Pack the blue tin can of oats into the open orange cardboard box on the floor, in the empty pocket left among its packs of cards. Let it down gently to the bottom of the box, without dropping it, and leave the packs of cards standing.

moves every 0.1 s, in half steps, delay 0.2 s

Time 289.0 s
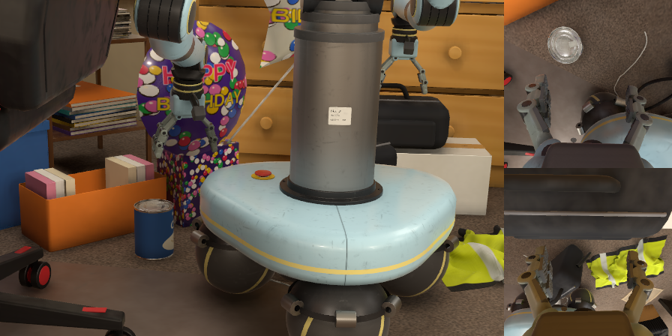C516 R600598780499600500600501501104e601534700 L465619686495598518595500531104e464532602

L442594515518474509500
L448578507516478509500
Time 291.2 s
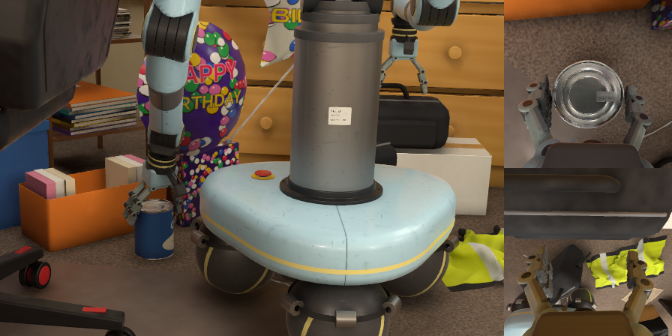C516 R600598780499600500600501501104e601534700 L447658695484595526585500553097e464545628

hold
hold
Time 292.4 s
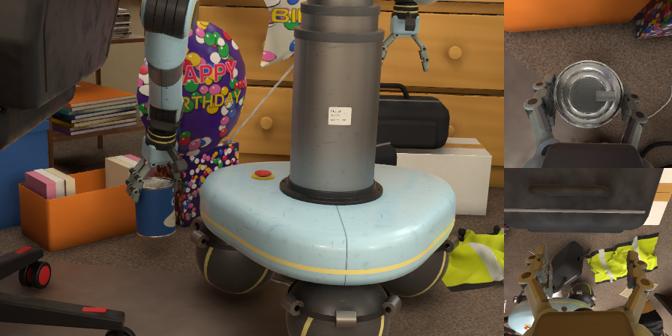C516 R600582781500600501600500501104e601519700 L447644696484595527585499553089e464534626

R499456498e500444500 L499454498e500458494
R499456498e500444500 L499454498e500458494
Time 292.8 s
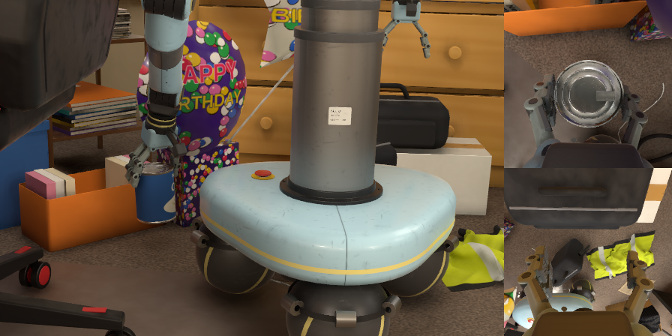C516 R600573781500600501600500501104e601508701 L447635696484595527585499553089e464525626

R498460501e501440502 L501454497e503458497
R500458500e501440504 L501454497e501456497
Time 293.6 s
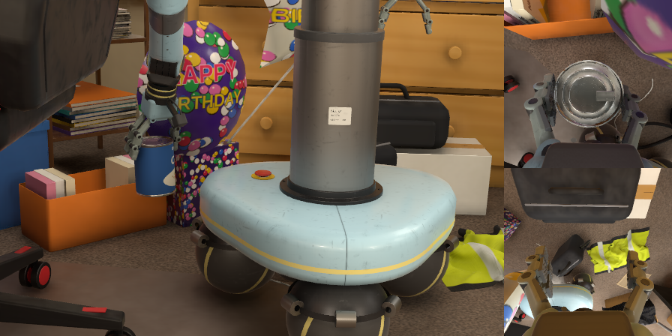C516 R600558780499600500600501501104e601483702 L447619695483595526585500553089e465508626

L501494502
R500496500
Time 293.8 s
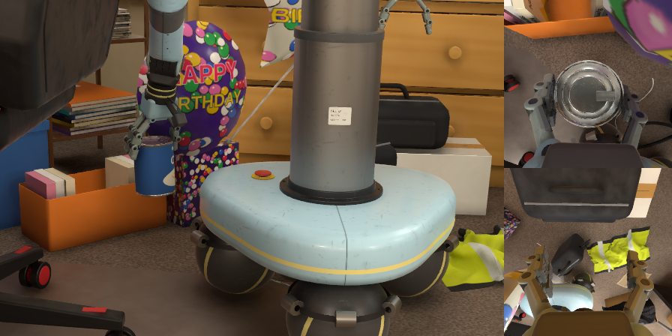C516 R600559780499600500600501501104e601481703 L447619695483595526585500553089e465507627

R500498500
L497500503
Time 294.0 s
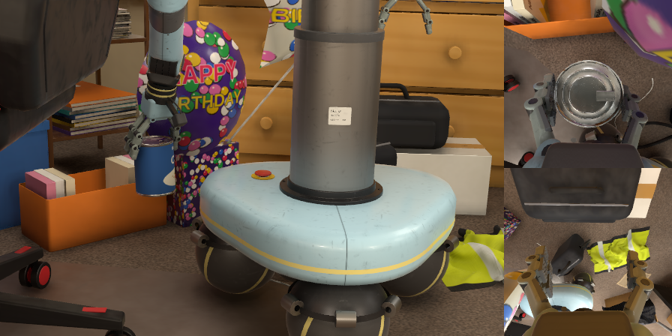C516 R600559780499600500600501501104e601481703 L447619695483595526585500553089e465507627

L494508506499504498500
L482522510499508498500
L470534512497514497500
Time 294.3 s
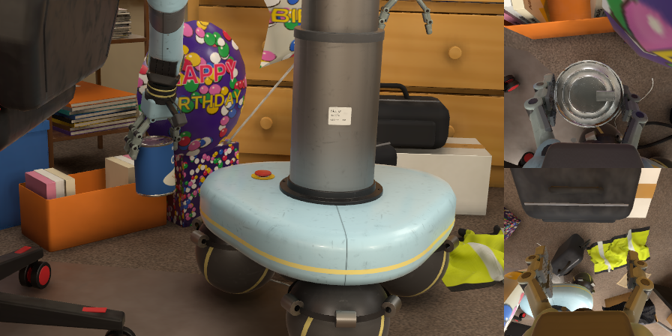C516 R600559780499600500600501501104e601481703 L447619695483595526585500553089e465507627

L454532513495520497500
L437518513493526498500
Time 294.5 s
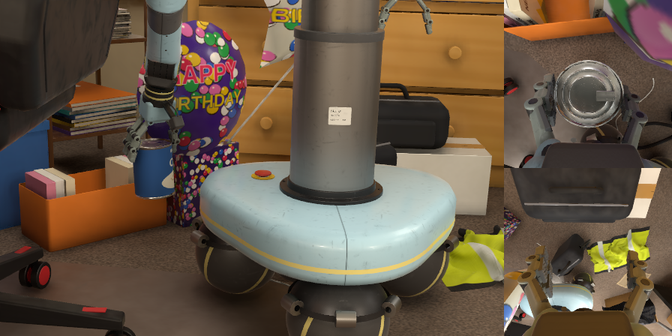C516 R600559780499600500600501501104e601481703 L446622696485595526586499551089e464507631

L421494516494528500500
L410472522494532500500
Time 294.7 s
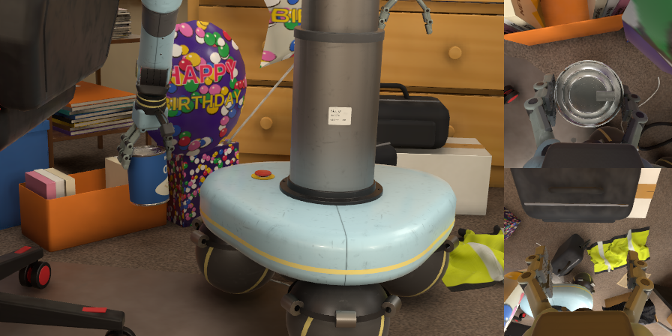C516 R600559780499600500600501501104e601481703 L442626698488596526589499545089e462507639

L408452535496532499500
L415440549498528501500
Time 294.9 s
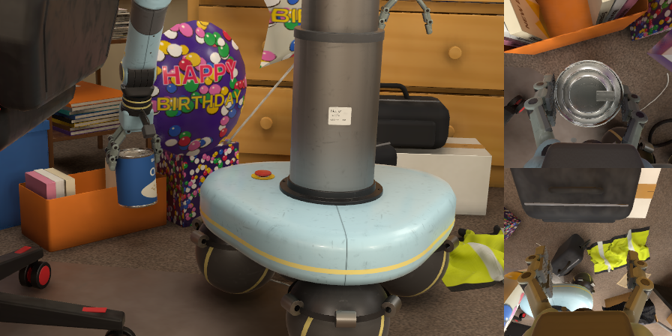C516 R600559780499600500600501501104e601481703 L434627699491597525593499536089e457505645

L430434568503524501500
L442434580505520503500
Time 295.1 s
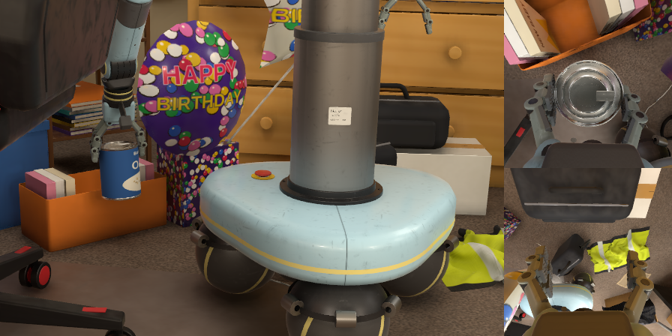C516 R600559780499600500600501501104e601481703 L424623702495597523597499524089e451503648

L452438590507518502500
L459440592507516502500
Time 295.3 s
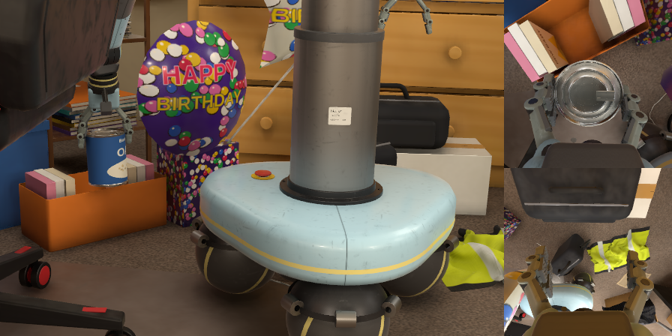C516 R600559780499600500600501501104e601481703 L417616709497597524599499516089e446501651

L469448578507514502500
L476458561507510502500
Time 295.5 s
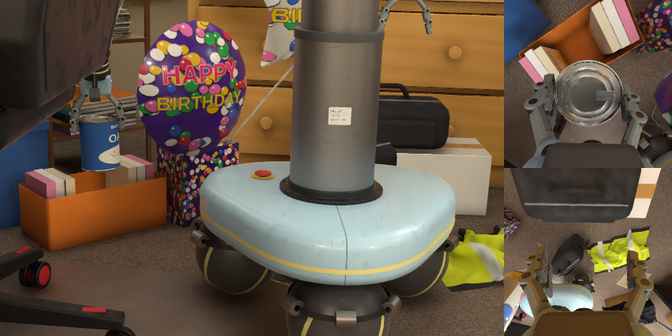C516 R600559780499600500600501501104e601481703 L412610718498596527600500509089e443498656

L487474536506506500500
L492486515
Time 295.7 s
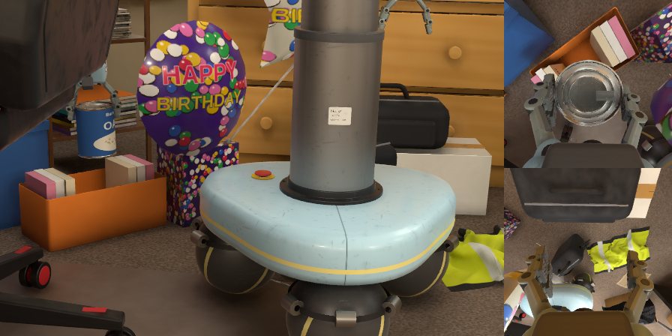C516 R600559780499600500600501501104e601481703 L409605727499596529600500504089e442496662

hold
hold
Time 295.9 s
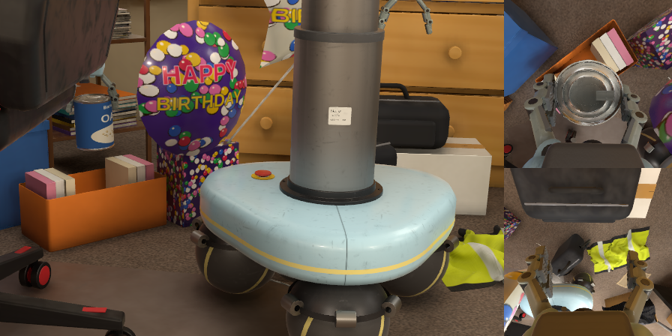C516 R600559780499600500600501501104e601481703 L407602731500595531600500501089e441494665

hold
hold
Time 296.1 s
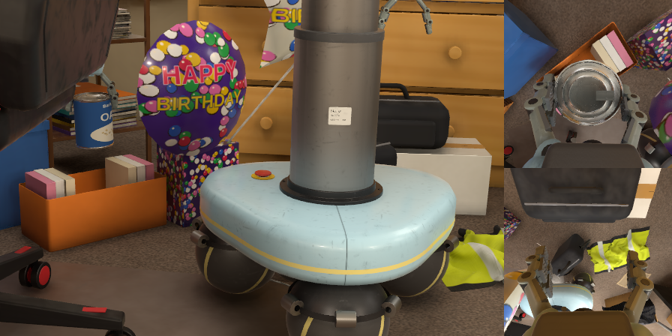C516 R600559780499600500600501501104e601481703 L407602731500595531600500501089e441494665

hold
L499498503
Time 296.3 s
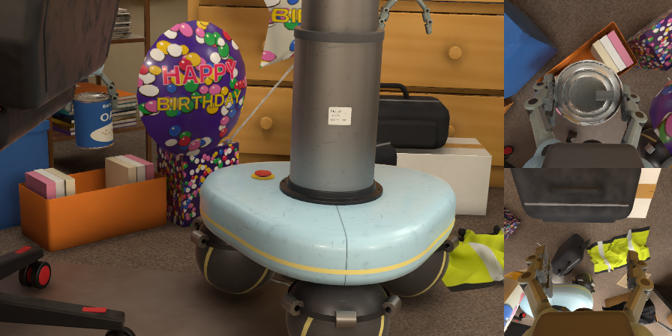C516 R600559780499600500600501501104e601481703 L407602731500595531600500501089e441494665

hold
hold
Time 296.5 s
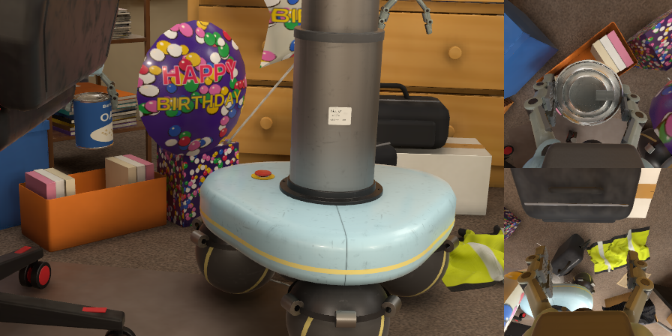C516 R600559780499600500600501501104e601481703 L407602731500595531600500501089e441494665

hold
L498496501
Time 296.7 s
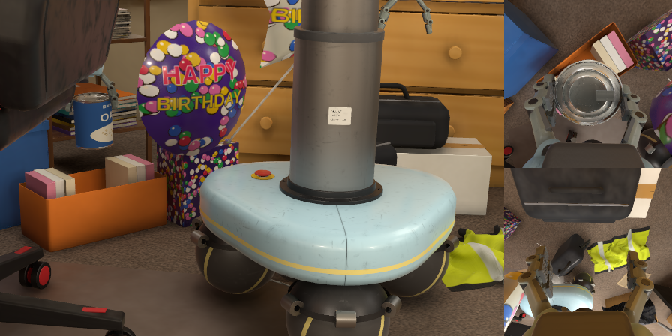C516 R600559780499600500600501501104e601481703 L407602731500595531600500501089e441494666

R500498500 L498498501
R500496500e501512496 L497502499e497506497
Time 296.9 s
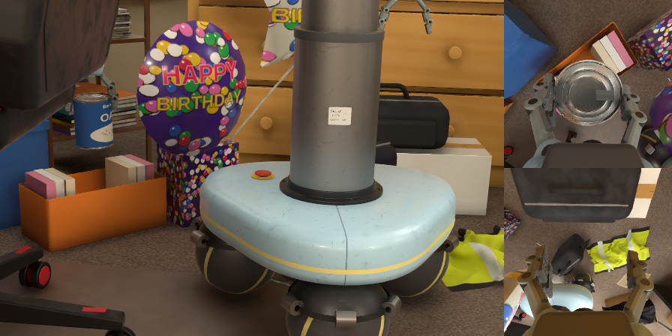C516 R600559780499600500600501501104e601481703 L407602731500595531600500501089e441494666

Re500524494 L499510498e497516492
Re499536492 L499518498e497524491
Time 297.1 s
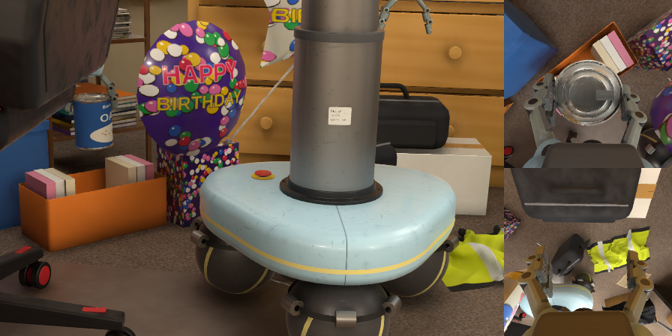C516 R600558780499600500600501501104e601481703 L407602731500595531600500501089e441494666

Re499542492 L498522501500500500500e495530491
Re499548492 L498526501e494536489
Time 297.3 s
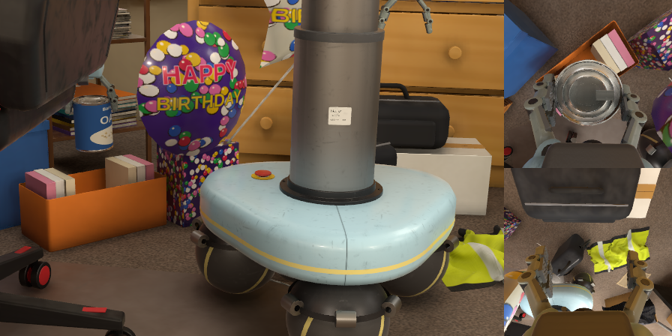C516 R600558780499600500600501501104e601483702 L407604731500595531600500501089e441495666

Re500552494 L497530499e494540487
R500496500e501554496 L497534499500500500500e494544487
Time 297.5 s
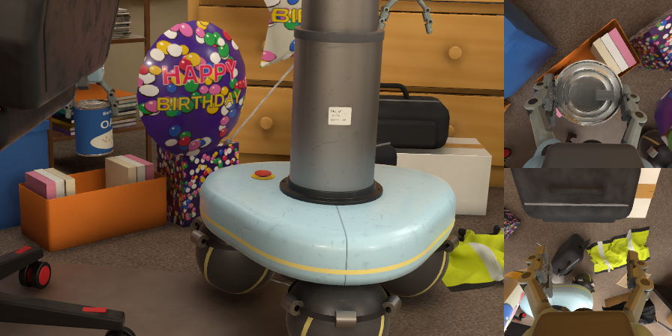C516 R600558780499600500600501501104e601487701 L407607731500595531600500501089e441498666

Re499556498 L497538499e494546489
Re500556500 L499540498e494548489
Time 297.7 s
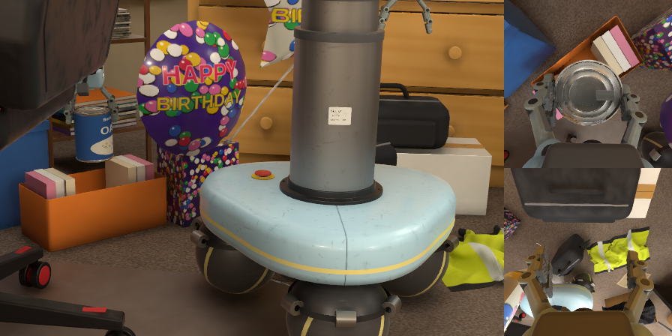C516 R600558780499600501600501501104e601493700 L407611731500595531600500501089e441502665

Re499552503 L498540501e495548491
R499498503e499550504 L498540501e496546493
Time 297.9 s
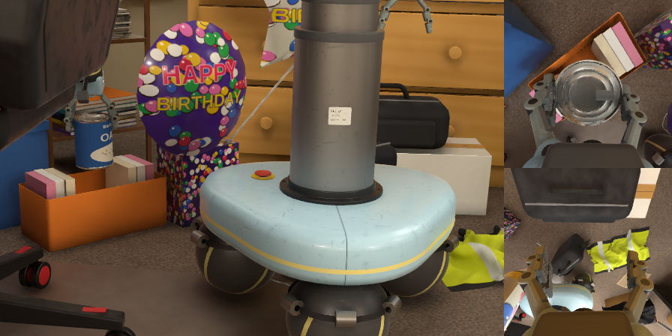C516 R600558780499600501600501501104e601498700 L407616731500595531600500501089e440507664

Re500550506 L498540501e496546493
Re500550506 L500538500e494546489
